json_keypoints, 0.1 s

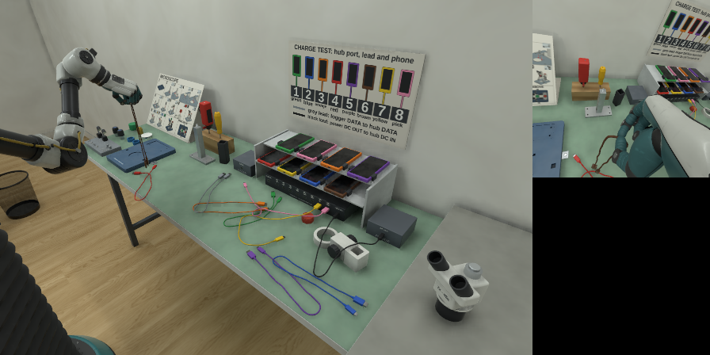R 542 -467 1069, 34 2 -94, 5 -100 0, 0, tips 17 39 107, 19 51 108, 7 45 63, -10 43 56, -22 42 51. Base. Camera -686 -744 1442, 84 -15 -52, -20 -98 -4
{"arm": {"points": [500.7, -469.0, 1181.3, 541.2, -457.1, 1068.5, 542.2, -477.1, 1068.6], "thumb": [17.3, 38.6, 106.7], "index": [19.2, 50.8, 108.2], "middle": [6.8, 45.1, 62.7], "ring": [-9.6, 42.6, 56.0], "little": [-21.9, 41.7, 51.0]}, "base": [0.0, 0.0, 0.000]}

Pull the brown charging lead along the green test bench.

{"arm": {"points": [499.1, -470.8, 1188.6, 541.4, -458.6, 1076.5, 542.5, -478.6, 1076.5], "thumb": [19.4, 50.2, 100.2], "index": [22.1, 40.0, 100.8], "middle": [6.8, 45.1, 62.6], "ring": [-9.7, 42.8, 55.9], "little": [-21.4, 41.0, 51.2]}}
